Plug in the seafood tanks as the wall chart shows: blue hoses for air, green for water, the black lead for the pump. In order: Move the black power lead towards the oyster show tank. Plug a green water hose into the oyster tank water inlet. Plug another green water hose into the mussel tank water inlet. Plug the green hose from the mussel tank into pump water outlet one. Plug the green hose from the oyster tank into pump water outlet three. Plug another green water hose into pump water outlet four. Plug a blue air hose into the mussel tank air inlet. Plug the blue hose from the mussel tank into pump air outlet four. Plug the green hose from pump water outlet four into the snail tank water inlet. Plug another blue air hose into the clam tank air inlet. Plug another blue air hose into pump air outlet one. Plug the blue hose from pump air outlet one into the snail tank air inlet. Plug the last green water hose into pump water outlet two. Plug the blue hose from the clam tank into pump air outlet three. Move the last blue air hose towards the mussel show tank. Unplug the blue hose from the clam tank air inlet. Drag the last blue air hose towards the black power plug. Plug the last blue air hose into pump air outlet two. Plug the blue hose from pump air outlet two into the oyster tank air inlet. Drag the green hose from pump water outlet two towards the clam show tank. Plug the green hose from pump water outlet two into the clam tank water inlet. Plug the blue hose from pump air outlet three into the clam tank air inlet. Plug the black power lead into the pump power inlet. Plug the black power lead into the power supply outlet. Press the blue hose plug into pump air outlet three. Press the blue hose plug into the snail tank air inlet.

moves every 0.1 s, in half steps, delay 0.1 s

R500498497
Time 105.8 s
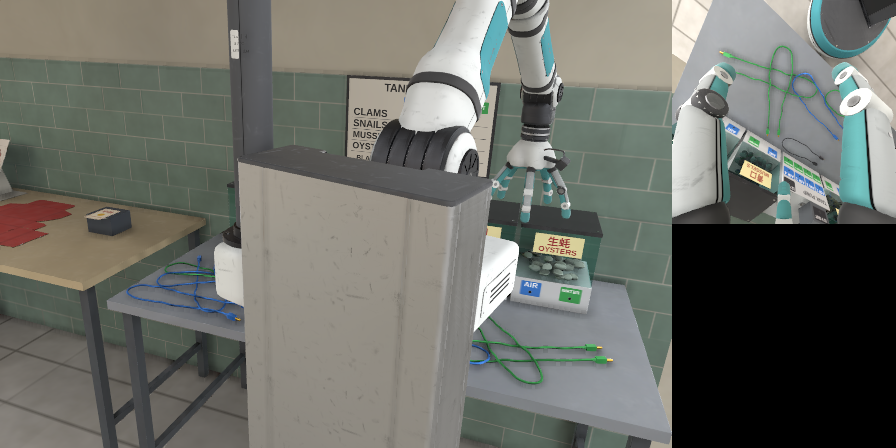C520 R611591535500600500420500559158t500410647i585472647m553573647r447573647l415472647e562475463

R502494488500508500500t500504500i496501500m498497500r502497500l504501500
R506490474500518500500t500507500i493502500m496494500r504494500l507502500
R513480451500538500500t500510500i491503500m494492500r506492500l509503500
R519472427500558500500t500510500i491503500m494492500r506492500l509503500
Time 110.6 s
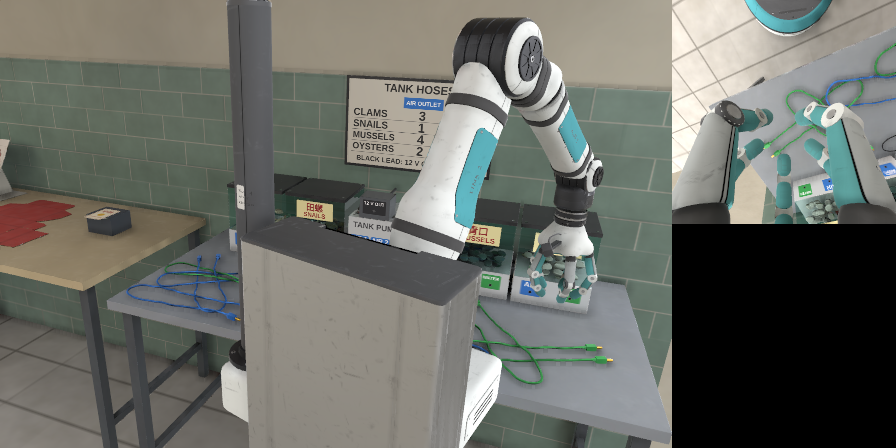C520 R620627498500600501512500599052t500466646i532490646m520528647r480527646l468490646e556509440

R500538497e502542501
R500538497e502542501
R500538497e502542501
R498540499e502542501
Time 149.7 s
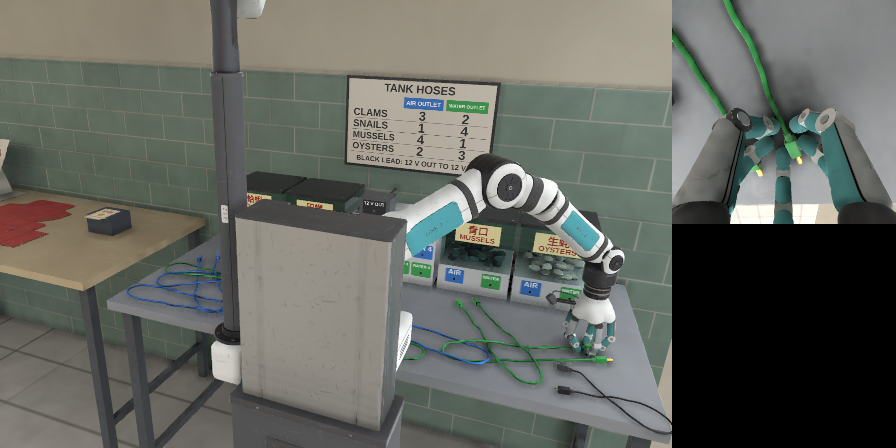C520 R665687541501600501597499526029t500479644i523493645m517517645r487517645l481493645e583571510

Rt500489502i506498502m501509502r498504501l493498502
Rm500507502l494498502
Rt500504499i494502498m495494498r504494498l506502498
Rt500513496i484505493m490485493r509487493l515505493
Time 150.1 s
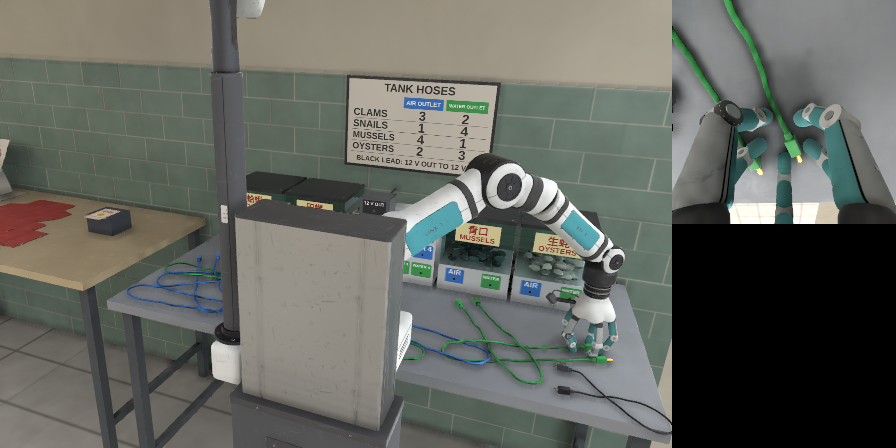C520 R665687541501600501597499526050t500465646i530490647m518527647r482525647l471491646e583571510

Rt500519493i478507489m486479488r513482489l522507489
hold
Rt500492504i512496506m505510504r495511505l487496506
Rt500487506i518495508m507515506r493516507l480494509
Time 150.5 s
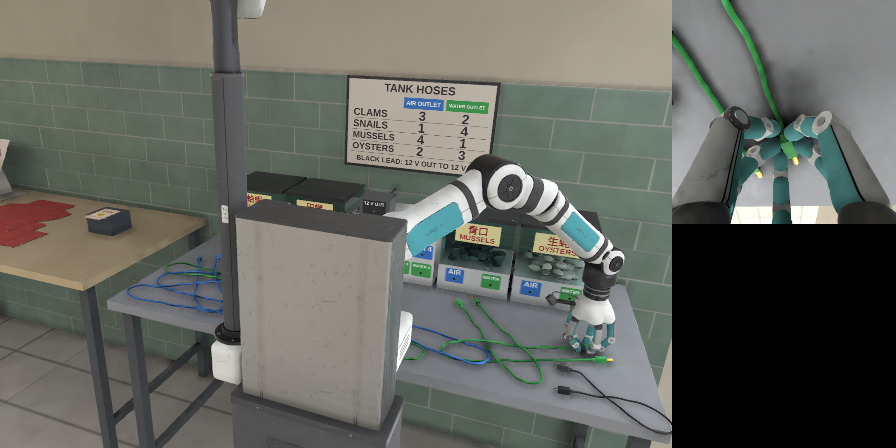C520 R665688541500600501597499526021t500480642i514495640m512513641r487511640l490496638e583572511

Rt500486506i520494508m508516506r492518507l480494508
Rt500489505i508498503m504507503r496509504l492497503
Rt500492503i504499501m500500501l498499501
Rr500503501
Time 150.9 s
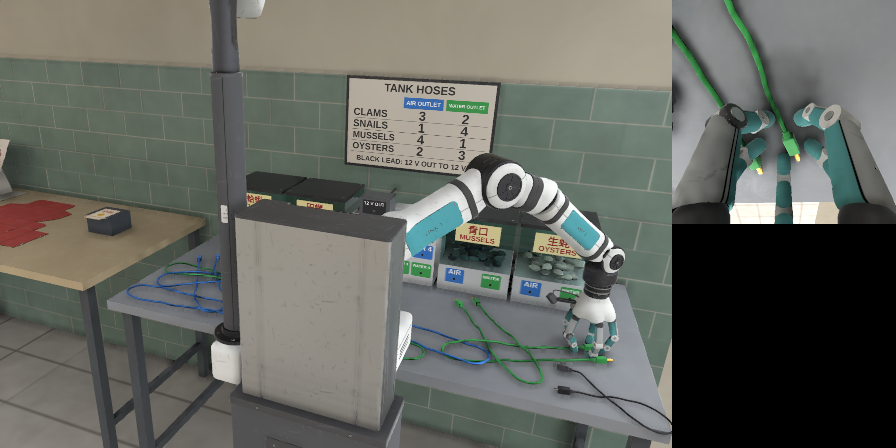C520 R666687541501600501597499526050t500469647i531490647m520528648r480527647l470490647e583571510

Ri500500499m498497499r500502501
Ri498500499m499498499r501502500
hold
Rt500495501r501501500l501500500
Rr501500500
R491506498500498500500t500496501
R484506497t500497501r501499500l501501500
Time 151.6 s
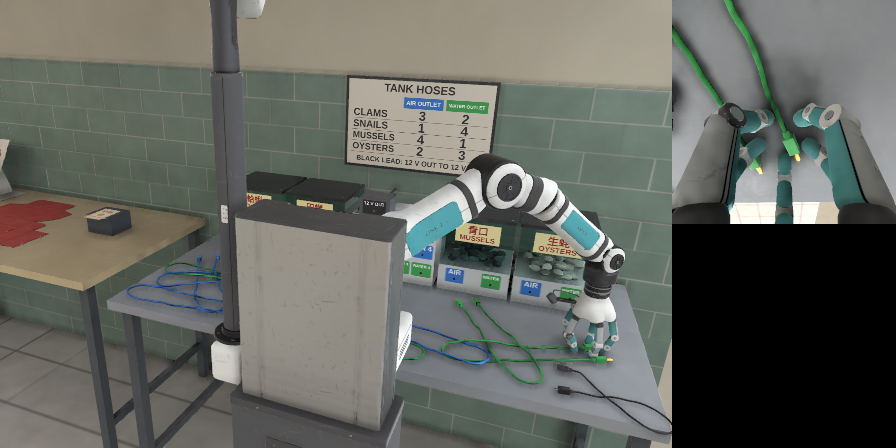C520 R666687541501600501597499526048t500467647i530490646m518525647r481527647l471490647e583571511

R484506497500498500500t500504500i497501500m498497500r502495500l504502500
Rt500508500i493502500m496494500r504492499l507502500
Rt500511500i491503500m494491500r506490499l510503500
Rt500512500i489504500m493490500r507490500l511503500
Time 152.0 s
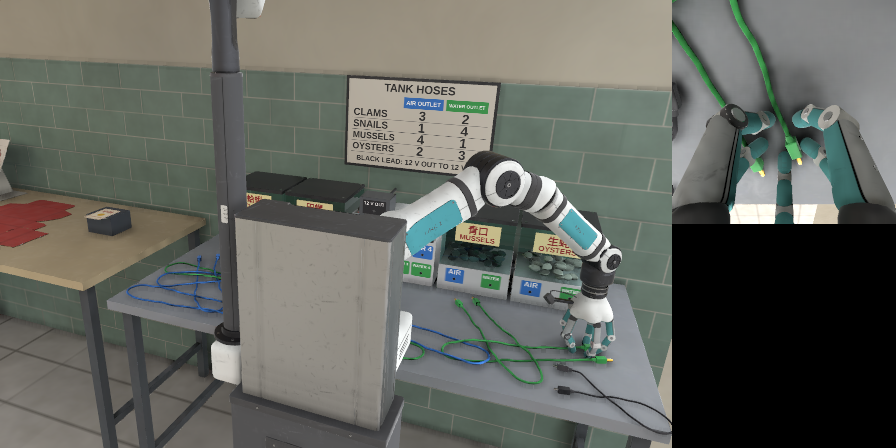C520 R664687540501600500596499527041t500471647i527491647m516523647r483524647l474492647e582570511

Rt500512500i489504500m496495500r507490500l511503500
Rt500506500i490504500m500502500r506493500l506502500
Rt500507499i495502499l505502499
Rt500505497i494501497m493493496r506494496l506502497
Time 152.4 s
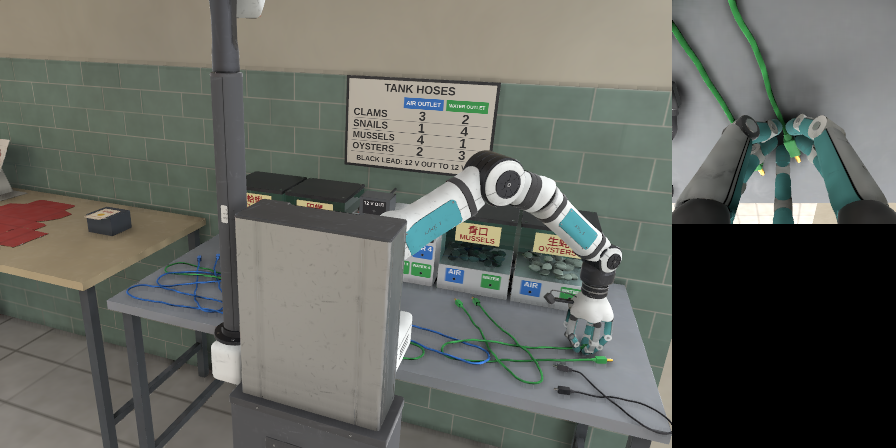C520 R664686541501600500596499527023t500483648i516495648m514517648r487515648l486495647e582570510

Rt500511494i486504492m487485492r511488491l513504492
Rt500516490i479505486m483478486r515482485l519506487
Rt500517490i478506485m483479485r517482485l518506487
Rt500514491l514506490
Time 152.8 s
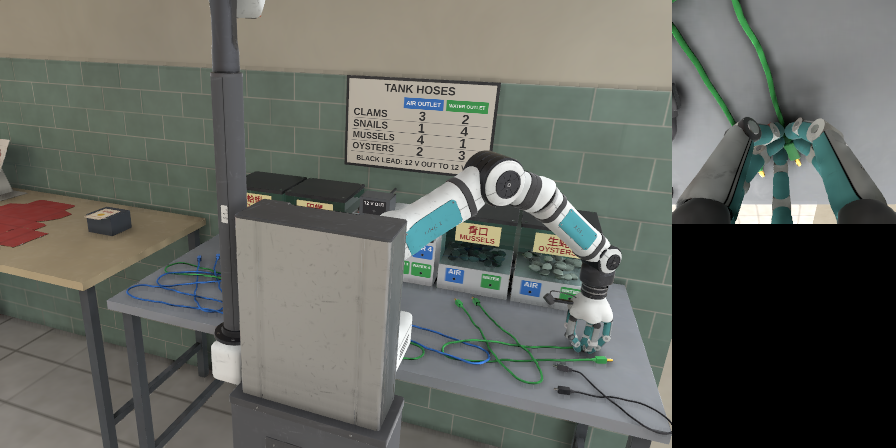C520 R664687541501600500596499527013t500488645i513498645m512513646r488508645l495497642e582570510

R496502499i480504487
Rr517487487l512505491
hold
hold
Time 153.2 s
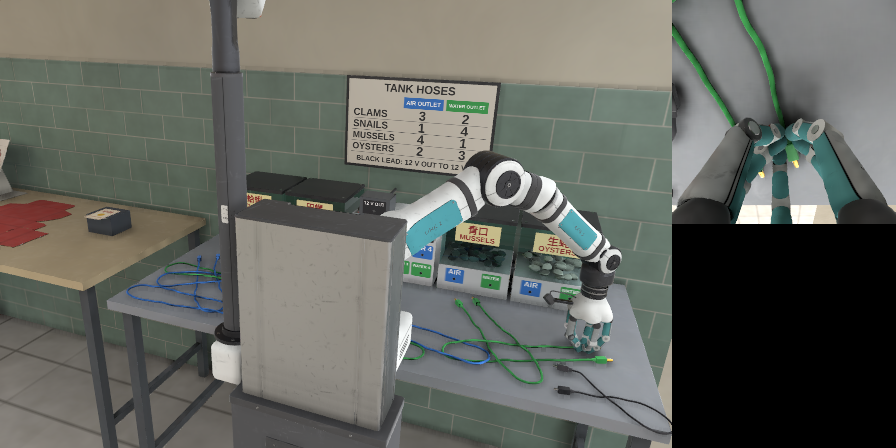C520 R664687541501600501596499527012t500488645i512499645m512512646r488507645l496498641e582570510

R496496499
R496486499
R498472506500490500500t500513492i481504488m485483487r516487488l511505492
R500460516500474500500t500510495i486502492m488487491r513491492l507503496
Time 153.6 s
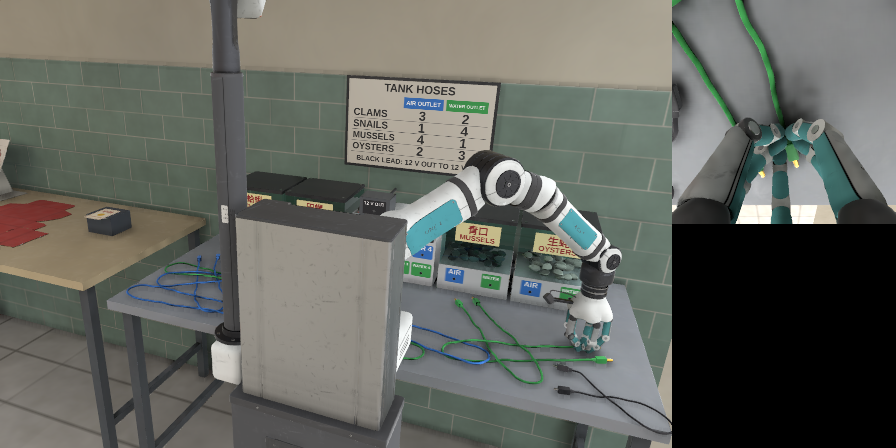C520 R664686541501600500596499527013t500488645i512499645m512512646r488507645l496498641e582569510

R501460533501452498500t500510494i485502491m487487490r514491491
R504466551505432497500t500511493i484503490m487486489r514490490l508504494
R504478564509420492500t500513492i482503489m485484488r516488489l510504493
R506492568512414489500t500515491i480504487m484482486r517487487l512505491
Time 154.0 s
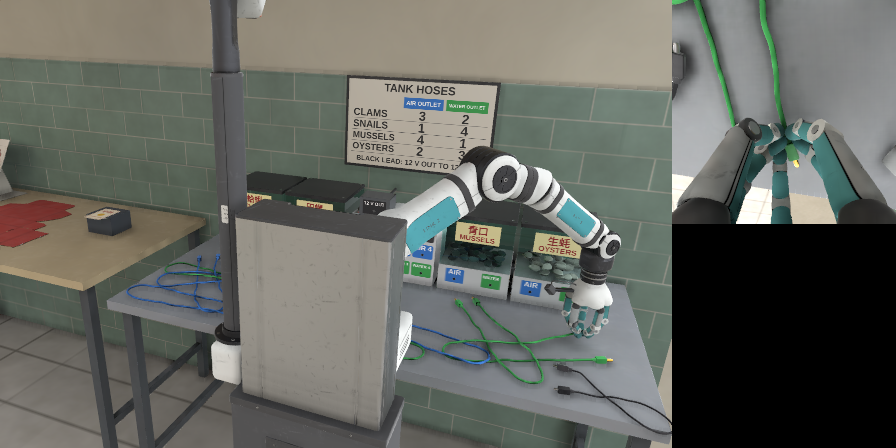C520 R664679548501600503581498558013t500488646i513498645m512512646r488507645l496498642e580568512

R508500569513414487500r517486487
R508506569513418485500
R508510562513434485500i480504487
R512512554512452486500
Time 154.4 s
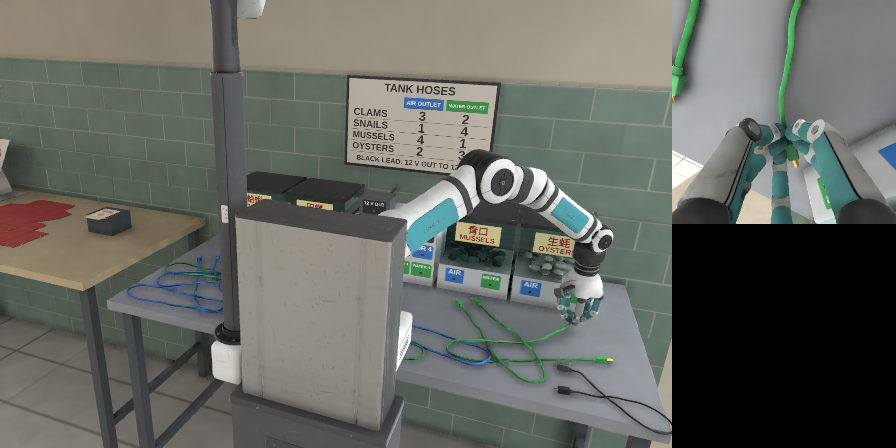C520 R667679563506599513530485594013t500488646i512499645m512512646r488507645l497498641e580571516

R512512542508474491500
R508508528504490495500
R503502513504498498500
hold
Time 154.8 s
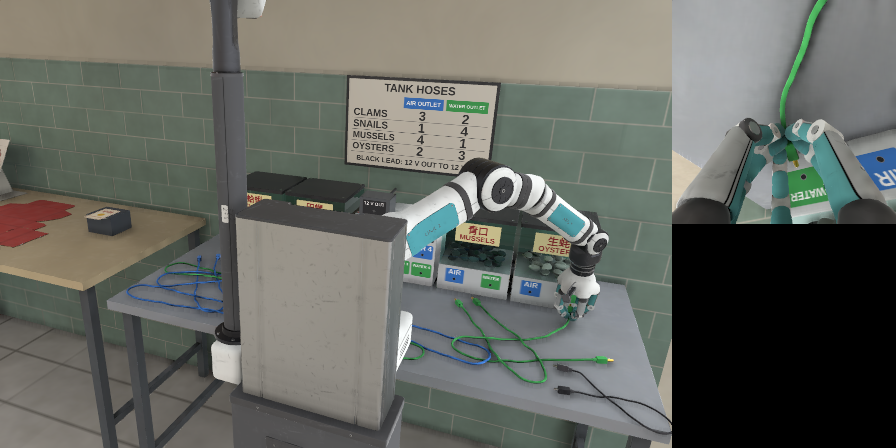C520 R669681573508598520506479598013t500488646i512499645m512512646r488507645l497498641e582576519

R498498499
hold
hold
R504496517497500500500
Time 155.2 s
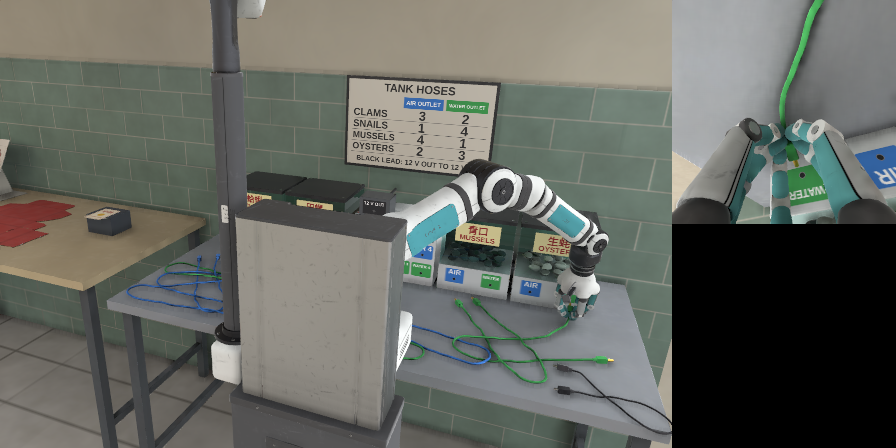C520 R670681574508597522506478597013t500488646i512499645m512512646r488507645l497498641e582576519

R511494533
R509498533497500500500
R506500521
R504500514
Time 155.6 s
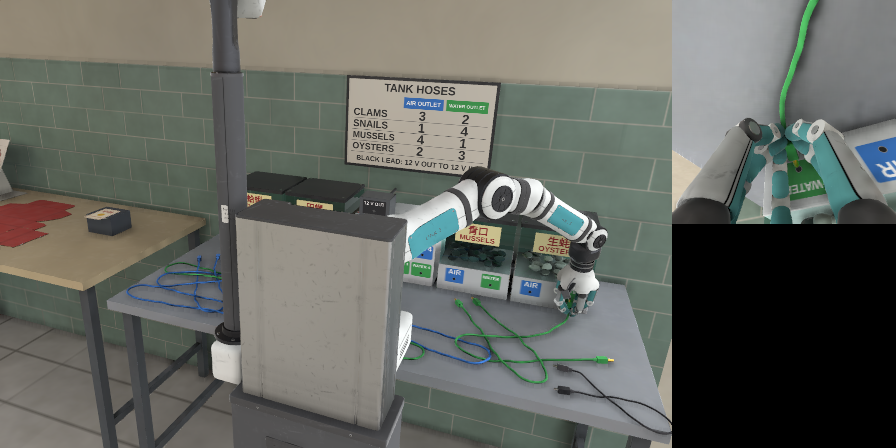C520 R672681579508598520506480598013t500488646i512499645m512512646r488507645l497498641e583581522

R502498510
R502490507504500498500
R500484503507500498500
R499478502509500495500
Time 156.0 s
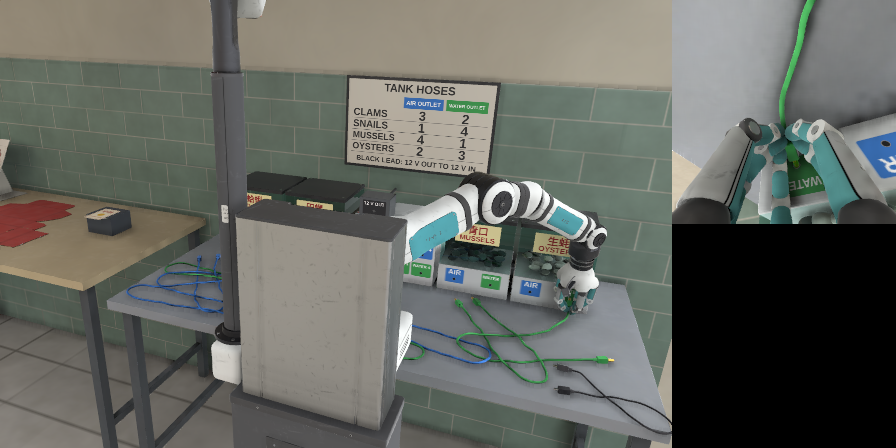C520 R673681582508598520506480598013t500488646i512499645m512512646r488507645l497498641e584584523

R499476502514500493500
R500478503515500494500
R500486506514500496500r517487486
R500494506508500496500r516487487
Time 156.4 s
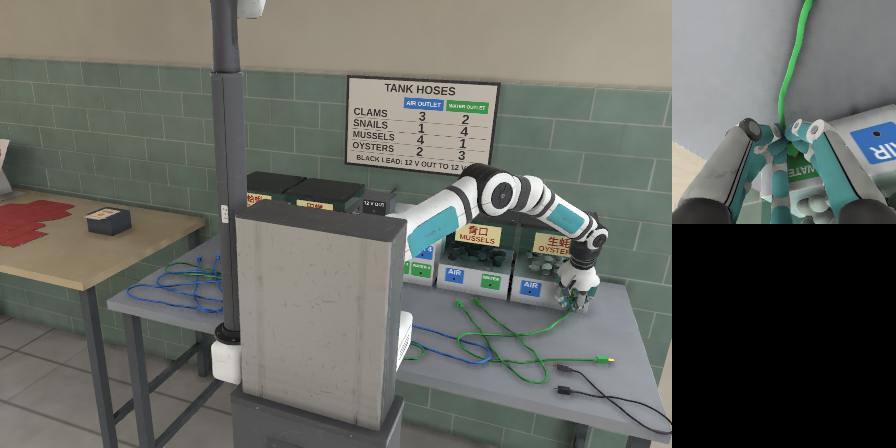C520 R673678581511595528505471596011t500488646i512498645m512509646r489506645l498498641e582578521

Ri480504487
hold
hold
R500492503512500495500
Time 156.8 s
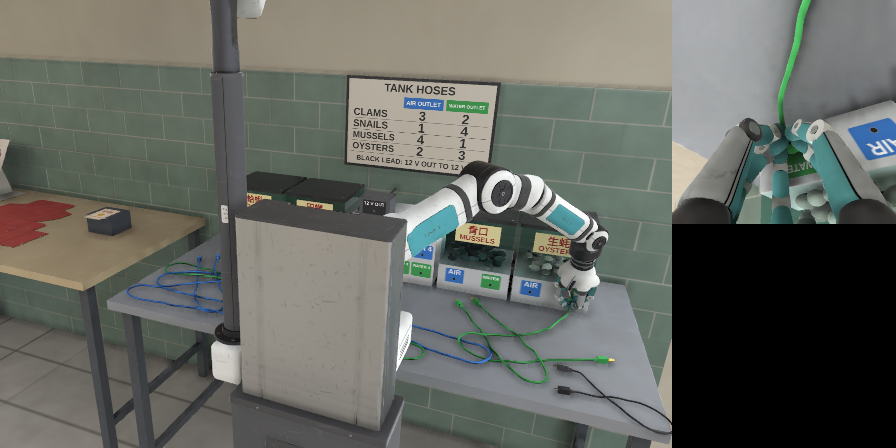C520 R673678582512594531505468595011t500488646i512498645m512509646r489507645l498498641e582577520

R500490503519500493500
R502490507516502493500
R503490513509502495500
R506490518505500497500
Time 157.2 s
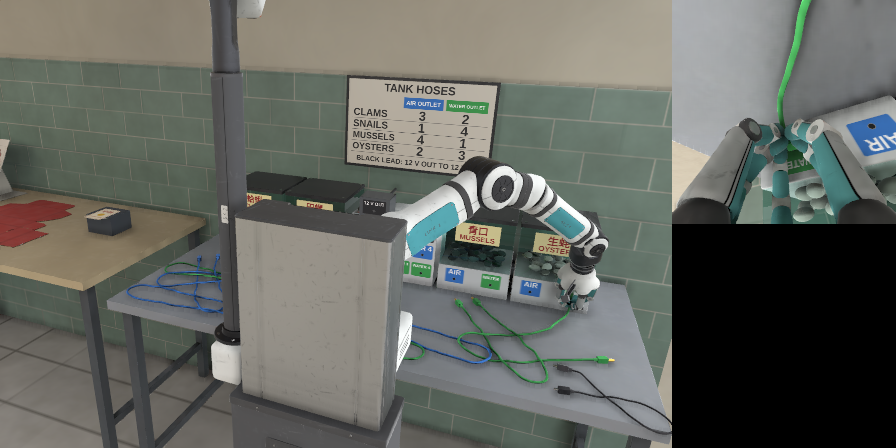C520 R673677582515591539504460592011t500488646i512498645m513509646r489506645l498498641e582574518

R508492525
R508494528
R510494529
Rt500517490i480507486
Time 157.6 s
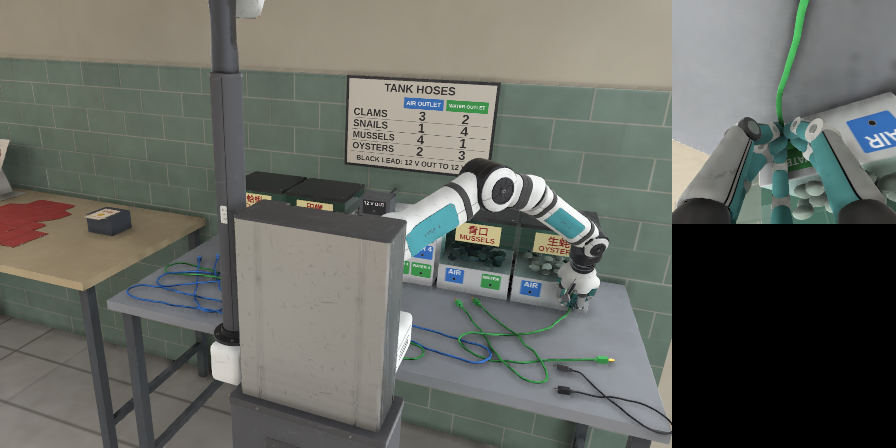C520 R674677584515590540504459591011t500486647i512496646m513506645r490505645l498497641e582575519

Rt500516491i481507487m484490489r514490489l509506493
Rt500512493i487506491m488495493r511494493l504505497
Rt500508496i493504495m491500497r507499497l498503501
Rt500507497i494504496m492501498r507500498l497502502
R506494518
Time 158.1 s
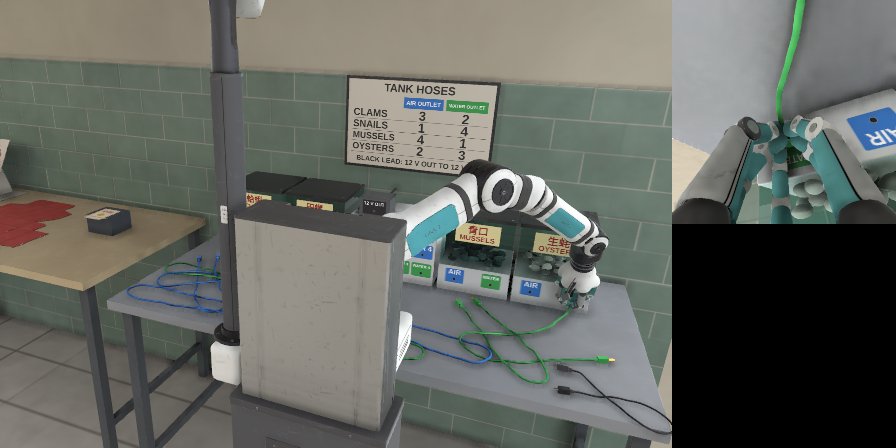C520 R674677585515590540503459591011t500485647i513494646m513506644r489506645l498496641e582576519

R506494518
R507494516
R507492516
R504492517
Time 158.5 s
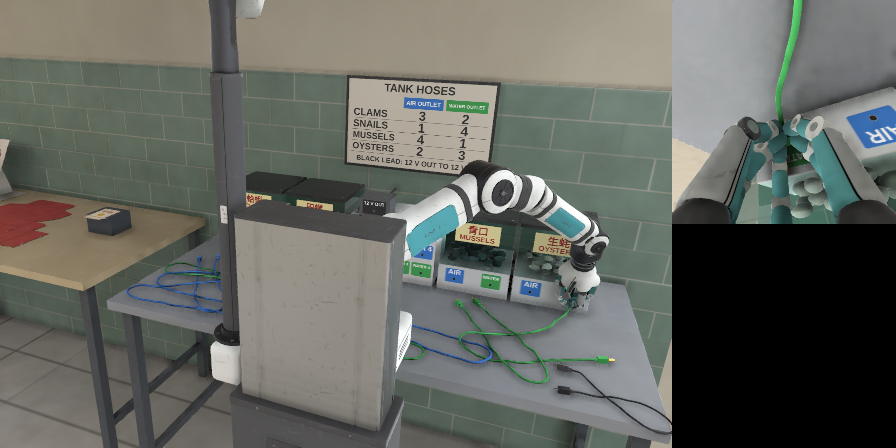C520 R674677585515591540503459591012t500484648i514493647m512507645r489505645l499495641e582577520

R501490517t500510495i491505495m492499498l497504501
R503490515i490505495m491498497r508499497l498505501
Rt500512494i490504495m491496496r509498496l500506500
Rt500513493i490504494m491495495r510497495l501507499
Rt500514492i488504493m490494494r510496494l502507497
Rt500515492i487504492m489493493r511495494l503508497
Rt500516492i486505491m488492492r512494493l504508496
R504492511m489491492
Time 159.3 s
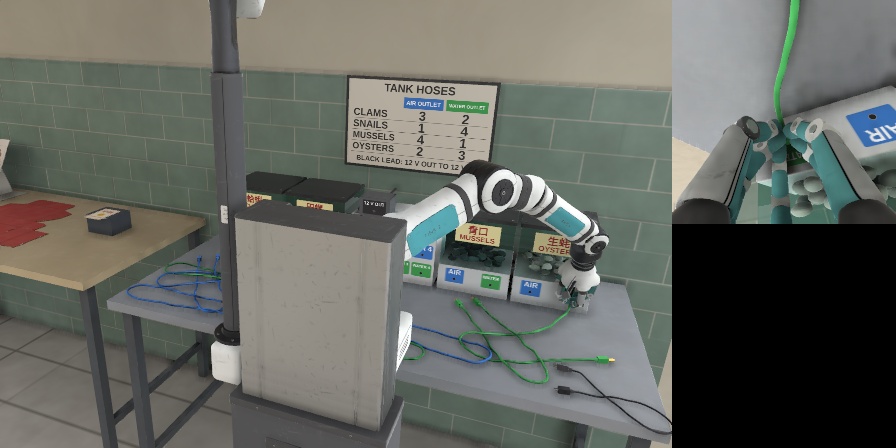C520 R674676585515591540504459591012t500483648i512496646m512508645r489504644l499493642e582576520

R500494506t500508495i494502495m494497496r507501497l496505500
R498494499t500494498i509497500m503509500r498513501l481497504
R497494495t500484498i519494501m509518501r491522502l471494505
R495494493t500483499i521493502m510519502r488522503l469493506
R495490491501500498500t500487500i514495502m507513502r488524503l480497503
